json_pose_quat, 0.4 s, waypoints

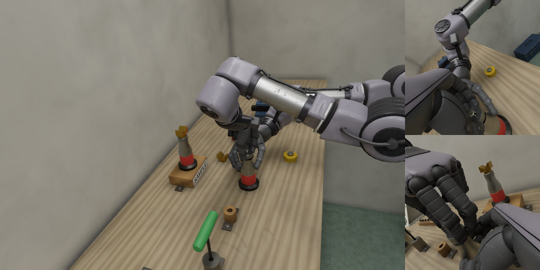R 661 177 67, -30 84 -45, 94 34 0, 31, tips 15 23 124, 22 68 125, 5 72 125, -12 43 56, -28 40 51. L 659 181 113, 0 0 -100, 2 100 0, 22, tips 15 -27 124, 22 -65 125, 5 -64 124, -12 -42 56, -28 -40 51. Base. Camera 415 735 522, 49 -72 -49, -86 -50 -13
{"right": {"position": [0.661, 0.177, 0.067], "rotation": [0.430, -0.490, -0.696, -0.300], "gripper": 0.031, "thumb": [0.015, 0.023, 0.124], "index": [0.022, 0.068, 0.125], "middle": [0.005, 0.072, 0.125], "ring": [-0.012, 0.043, 0.056], "little": [-0.028, 0.040, 0.051]}, "left": {"position": [0.659, 0.181, 0.113], "rotation": [0.001, 0.011, 1.000, 0.002], "gripper": 0.022, "thumb": [0.015, -0.027, 0.124], "index": [0.022, -0.065, 0.125], "middle": [0.005, -0.064, 0.124], "ring": [-0.012, -0.042, 0.056], "little": [-0.028, -0.040, 0.051]}, "base": [0.000, 0.000, 0.000]}

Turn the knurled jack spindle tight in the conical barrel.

{"right": {"position": [0.660, 0.178, 0.066], "rotation": [0.430, -0.489, -0.697, -0.299], "gripper": 0.017, "thumb": [0.018, 0.053, 0.114], "index": [0.021, 0.051, 0.120], "middle": [0.005, 0.058, 0.121], "little": [-0.028, 0.041, 0.051]}, "left": {"position": [0.658, 0.181, 0.114], "rotation": [-0.002, 0.086, 0.996, 0.000], "gripper": 0.007, "thumb": [0.017, -0.053, 0.114], "index": [0.021, -0.054, 0.122], "middle": [0.005, -0.052, 0.119], "ring": [-0.011, -0.041, 0.057], "little": [-0.027, -0.040, 0.051]}}
